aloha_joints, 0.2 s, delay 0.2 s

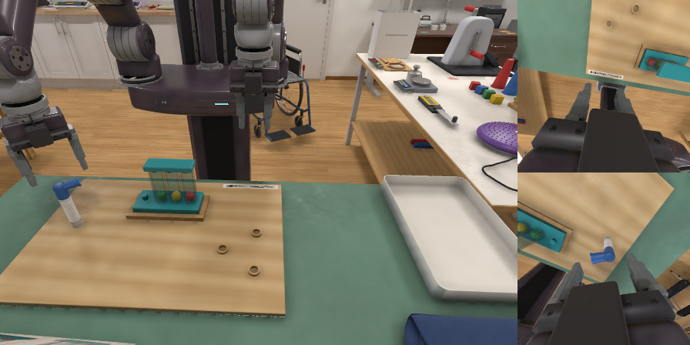R joints 5 24 18 97 1 41 -46, 458 -225 1004, -1 1 -100, 65 -76 -1, 82. L joints -3 3 12 123 0 42 3, 349 176 1072, -1 0 -100, 1 -100 0, 45. Torso joints 748. Base. Camera 932 214 1355, -81 -4 -58, -5 100 0
[-0.046, 0.054, 0.210, 2.149, -0.004, 0.738, 0.057, 0.48, 0.093, 0.418, 0.322, 1.693, 0.009, 0.713, -0.802, 0.88, 0.748, 0.000, 0.000, 0.000]

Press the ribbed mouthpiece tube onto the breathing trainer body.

[-0.047, 0.054, 0.210, 2.148, -0.004, 0.738, 0.058, 0.48, 0.090, 0.422, 0.327, 1.694, 0.005, 0.702, -0.797, 0.88, 0.748, 0.000, 0.000, 0.000]
